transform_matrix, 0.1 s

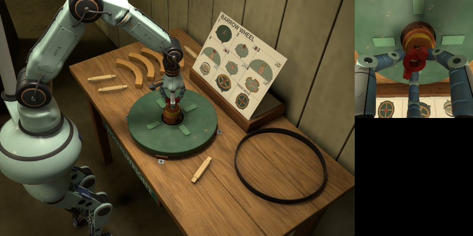R 452 -168 161, 0 0 -100, 53 85 0, 32, tips 0 -24 146, 21 12 146, -20 11 146. Base. Camera -123 -1095 1207, 37 58 -73, 84 -54 0
matrix: -0.851 0.525 0.000 0.452 0.525 0.851 -0.002 -0.168 -0.001 -0.001 -1.000 0.161; gripper: 0.032; thumb: 0.000 -0.024 0.146; index: 0.021 0.012 0.146; middle: -0.020 0.011 0.146
base: 0.000 0.000 0.000

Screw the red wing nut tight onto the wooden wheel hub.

matrix: -0.864 0.503 0.005 0.457 0.503 0.864 0.006 -0.158 -0.001 0.007 -1.000 0.150; gripper: 0.017; thumb: 0.000 -0.008 0.139; index: 0.001 -0.002 0.134; middle: 0.001 0.000 0.135
